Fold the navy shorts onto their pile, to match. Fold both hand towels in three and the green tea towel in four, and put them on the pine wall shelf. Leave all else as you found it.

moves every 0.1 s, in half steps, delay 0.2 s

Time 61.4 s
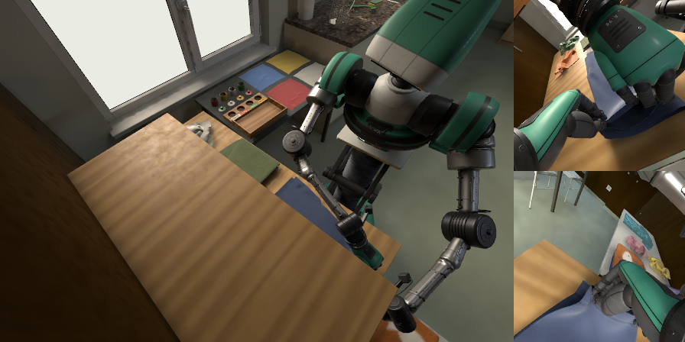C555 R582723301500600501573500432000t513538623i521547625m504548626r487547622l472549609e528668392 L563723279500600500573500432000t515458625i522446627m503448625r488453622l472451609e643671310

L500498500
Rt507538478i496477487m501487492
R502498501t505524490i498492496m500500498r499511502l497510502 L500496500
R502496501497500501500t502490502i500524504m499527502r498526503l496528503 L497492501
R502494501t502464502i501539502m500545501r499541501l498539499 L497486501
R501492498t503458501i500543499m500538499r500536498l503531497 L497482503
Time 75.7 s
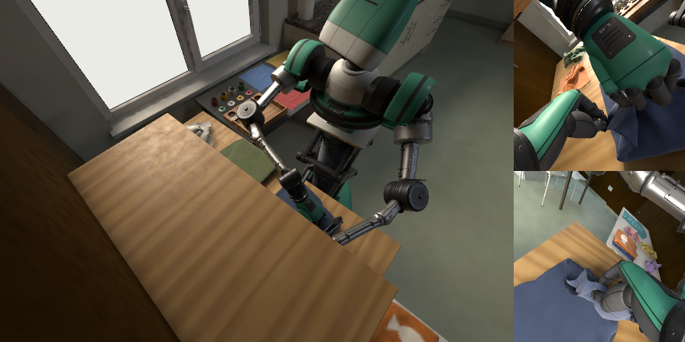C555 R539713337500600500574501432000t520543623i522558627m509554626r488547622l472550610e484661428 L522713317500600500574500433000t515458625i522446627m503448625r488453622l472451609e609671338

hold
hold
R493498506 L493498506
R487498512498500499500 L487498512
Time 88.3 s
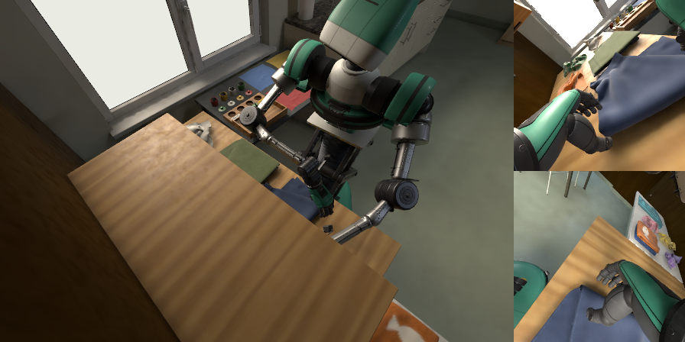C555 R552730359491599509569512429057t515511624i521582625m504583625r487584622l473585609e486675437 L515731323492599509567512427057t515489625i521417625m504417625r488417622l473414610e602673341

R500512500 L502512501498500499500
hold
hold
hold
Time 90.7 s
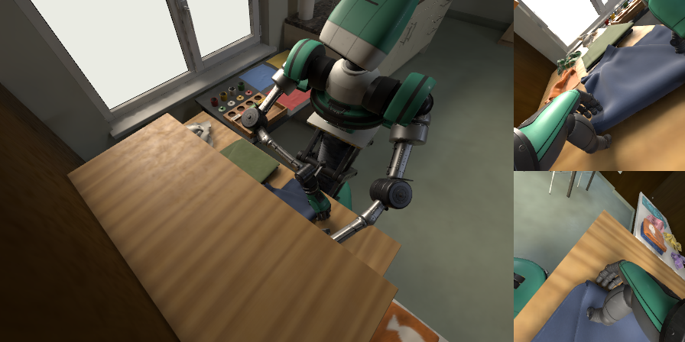C555 R551736359491599508571512430050t515513624i521578625m504577625r487578622l473577609e487677438 L515737324492599509567512427048t515484624i521422625m504422625r488423622l473418610e600675343

R500504500t501505500i500496500m500496500r500495500l500495500 Lt500496500i500505500m500505500r500506500l500503500
Rt501505500i500496500m500496500r500495500l500495500 Lt500496500i500505500m500505500r500506500l500503500
R500504500t501506500i500496500m500496500r500495500l500495500 Li500506500m500505500r500506500l500503500
Ri500496500m500496500r500495500l500495500 Lt500496500i500506500m500506500r500506500l500503500
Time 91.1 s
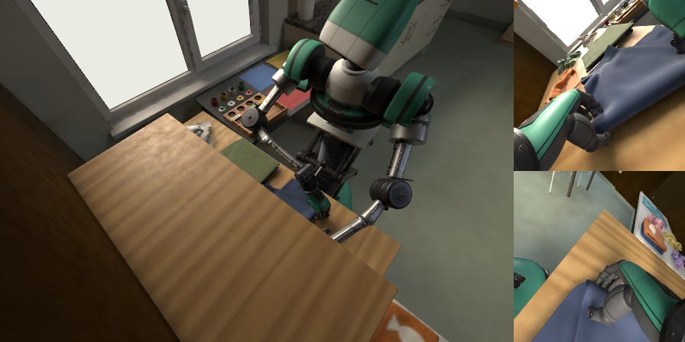C555 R551736359491599508570512430043t515514624i521572625m504572625r487571622l473570609e487677438 L515736324492599509567512427039t515480624i521425626m504427625r488430622l473422610e600675343

Rt500507500i500496500m500496500r500495500l500496500 L501504498t500496500i500507500m500506500r500506500l500503500
R500506500i500496500m500496500r500495500l500495500 L501506498t500496500i500507499m500506499r500506500l500503500
Rt500503500i500495500m500496500r500495500l500496500 Lt500496500i500508499m500506499r500506500l500504500
Ri500495500m500496500r500494500l500496500 L503506499t500495500i500506499m500506499r500506499
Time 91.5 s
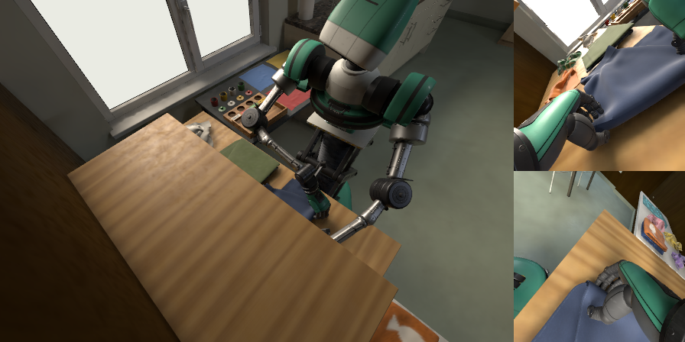C555 R551736359491599508570512430037t514516625i521568625m504568625r487566622l473565609e487677438 L515736324492599509567512427031t515476624i521429626m504432626r488438622l473426610e600675343

Ri500495500m500495500r500494500l500496500 Li500502499r500506499l500504500
R500504500i500495500m500495500r500494500l500496500 Lt499494499m500505500r500506500l500505500
Ri500494500m500495500r500493499l500496500 L503508499t499494499m500505500l500505500
R498506499i500494500m500495500r501493499l500496500 Lt500494500i500501500r500505500l500506500
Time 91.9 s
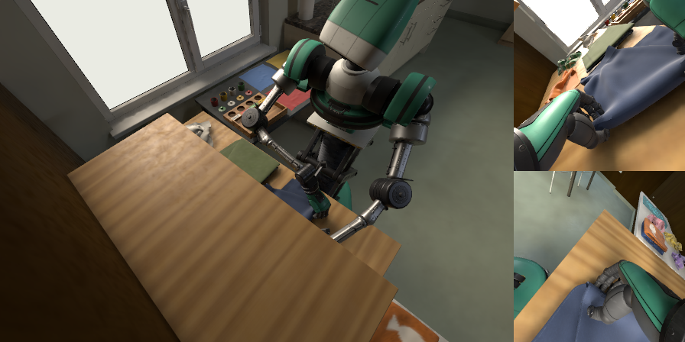C555 R551737359491599508571512430034t514514625i521563626m504563625r487560622l473560609e487677438 L515736324492599509567512427025t516474625i521431626m504437625r488445621l473430610e600675343

Ri500494500m500495500r501493499l500496500 L503506499t500499500i499500500m501501500l500505500
R497506501i500493499m500495500r500495500l500495500 Lt501482495i499509498m501506498r500493500l500504500
Ri500493499m500495500r500495500l500495500 Lt504465485i499519494m501511495l500503500
Ri500493499m500495500r500495500l500495500 Lt506455476i500525491m501515493
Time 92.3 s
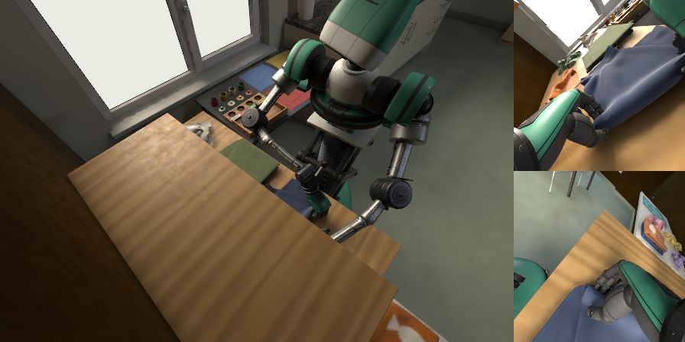C555 R552736359491599508571512430028t514514625i521558626m504557625r488553621l473555609e487677438 L515736324491599509567512427024t515473625i521430625m504438626r488449622l472437610e600675343

Ri500495500m500495500 Lt504467481r500498500l500502500
Ri500495500m500495500
Ri500495499m500494500 Li499519493m500513495r500501500
Rt502526495i499491496m500495497 L501508498t503470482i498520493m500514495r500502500l500501500
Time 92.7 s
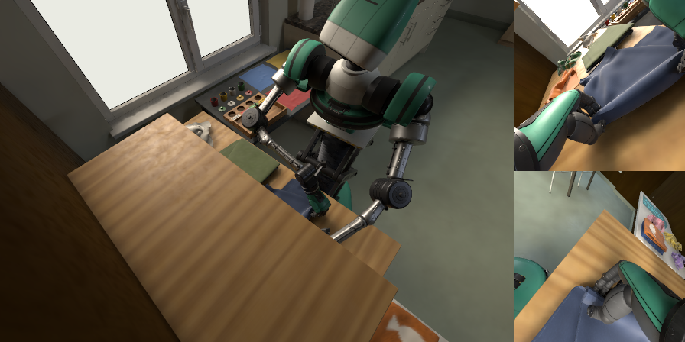C555 R551736359491599508570512430021t514515625i521550626m504551626r487548622l473549609e487677438 L515736324491599509567512427003t517457621i522437624m505440625r488441622l472440610e600675343

Rt504543487i498483492m501492494 Ll500502500
Rt506554477i497477487m501488492 L503506499i499521492m500515494r500502500
Ri497477487m501488493 Lt504469481i500521492m500516494l500502500
Lr500502500
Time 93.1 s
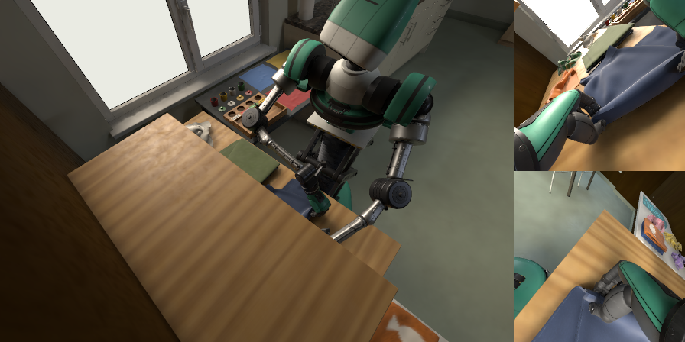C555 R551736359491599508571512430007t515526624i520547624m504548624r487548622l473549609e487677438 L515736324491599509567513427003t517457621i520438624m505440625r488443622l472441610e600675343

Rt506543479i497475486m500486493 Lt503468481i498521492
Rm500485493 Lm500516493l500501500
Rt506543478 Li497522491
Rt506544478 Lt503467480m501517493r500501500l500501500
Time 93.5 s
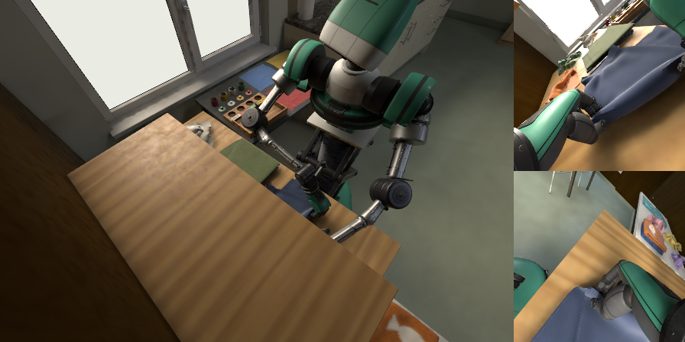C555 R551736359491599508571512430004t515530623i521549625m504549626r487549623l473549609e487677438 L515736324491599509567513427002t518457621i522438625m504441626r488445622l472443610e600675343

hold
R497506501 L501506496
Rt506544477
R499506502 Ll500501500
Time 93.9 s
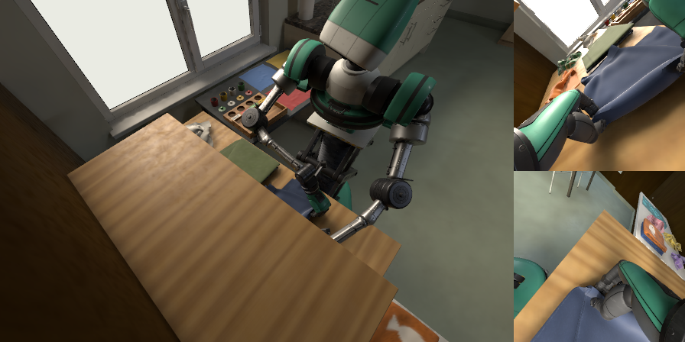C555 R551736359491599508571512430004t515530623i521549625m504549627r487550623l473549609e487677438 L515736324491599509567512427001t518456621i517438624m505442626r488446622l472444610e600675343

Li503523491
hold
Lr500501500
Lm498517492
Lt501467479m498517492
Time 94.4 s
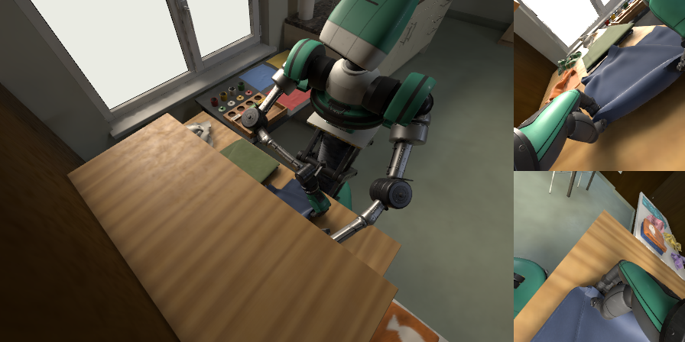C555 R551736359491599508571512430004t515531623i521549625m504549627r487550623l473549609e487677438 L515736324491599509567512427001t521457621i523439625m507442626r488446622l472445610e600675343

hold
Lt500466479i497523490r500501500l501501500
hold
R499504502
